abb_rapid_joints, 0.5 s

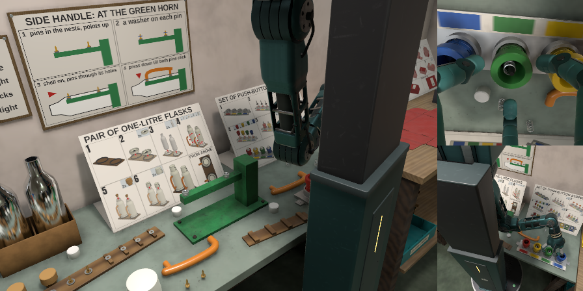R joints 86 8 108 -25 -83 -144, 63 -387 834, 0 0 -100, 59 81 0, 66, tips 0 -41 152, 36 21 152, -36 21 152. Torso joints 684. Base. Camera -327 627 1391, 63 -64 -44, -73 -68 -5
MoveAbsJ [85.8,7.5,107.7,-24.8,-83.4,-143.7], vmax, fine, tool0;
g_MoveTo 65.6;
Set_thumb [0.0,-40.8,152.1];
Set_index [35.7,20.6,152.1];
Set_middle [-35.7,20.6,152.1];
Set_torso [684.1];
Set_base [0.0,0.0,0.0];

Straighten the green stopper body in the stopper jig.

MoveAbsJ [85.5,6.8,104.9,-25.8,-80.8,-141.1], vmax, fine, tool0;
g_MoveTo 65.4;
Set_thumb [0.0,-40.9,152.1];
Set_index [35.8,20.7,152.1];
Set_middle [-35.1,20.0,152.0];
Set_base [-0.1,0.0,0.0];
